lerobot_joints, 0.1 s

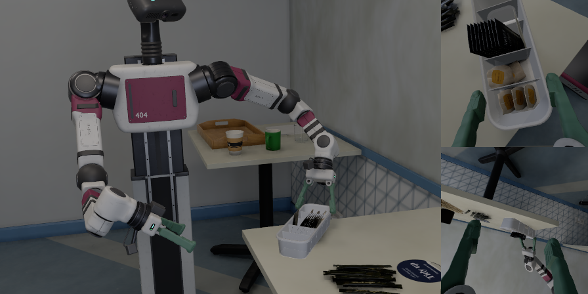R joints 32 2 56 -121 87 -92, 460 28 111, -10 81 -57, -99 -12 0, 100. L joints -35 65 82 -63 44 -88, 259 458 66, 43 -33 -84, -61 -79 -1, 95. Torso joints 767. Camera 1621 -69 640, -95 17 -25, 18 98 -4
{"right_j1.pos": 32.1, "right_j2.pos": 1.9, "right_j3.pos": 56.4, "right_j4.pos": -120.8, "right_j5.pos": 87.4, "right_j6.pos": -92.0, "right_grip.pos": 100, "left_j1.pos": -35.5, "left_j2.pos": 65.2, "left_j3.pos": 81.8, "left_j4.pos": -63.3, "left_j5.pos": 43.7, "left_j6.pos": -88.3, "left_grip.pos": 95, "t1.pos": 766.9}

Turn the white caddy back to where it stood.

{"right_j1.pos": 32.2, "right_j2.pos": 1.8, "right_j3.pos": 56.3, "right_j4.pos": -121.0, "right_j5.pos": 87.4, "right_j6.pos": -92.0, "right_grip.pos": 100, "left_j1.pos": -38.8, "left_j2.pos": 65.4, "left_j3.pos": 81.3, "left_j4.pos": -59.0, "left_j5.pos": 38.3, "left_j6.pos": -86.2, "left_grip.pos": 85, "t1.pos": 766.7}
